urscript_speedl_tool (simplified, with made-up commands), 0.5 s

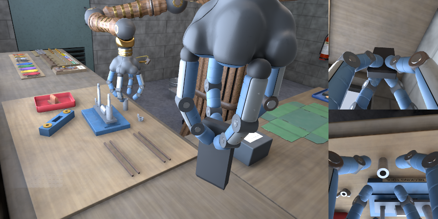R -146 413 971, 0 100 0, -21 0 -98, 67, tips 0 -43 179, 43 0 179, 0 43 179, -43 0 179. L 92 170 287, 0 100 1, 99 0 15, 17, tips 0 18 178, 17 3 177, -4 -18 178, -19 -4 177. Base. Camera 1362, 3 44 90, 100 -7 0

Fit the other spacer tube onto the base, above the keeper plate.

right: speedl(in_tool([-0.004, 0.001, 0.060, -0.01, -0.02, 0.00]), a=5)
right: rq_move(224)
right: set_thumb([0.000, 0.044, 0.000])
right: set_index([-0.041, 0.000, 0.001])
right: set_middle([0.000, -0.043, 0.001])
right: set_ring([0.042, 0.000, 0.001])
left: speedl(in_tool([0.000, 0.000, 0.000, 0.00, 0.00, 0.00]), a=5)
left: rq_move(253)
left: set_thumb([0.000, 0.000, 0.000])
left: set_index([0.000, 0.000, 0.000])
left: set_middle([0.000, 0.000, 0.000])
left: set_ring([0.000, 0.000, 0.000])
set_base([0.000, 0.000, 0.000])
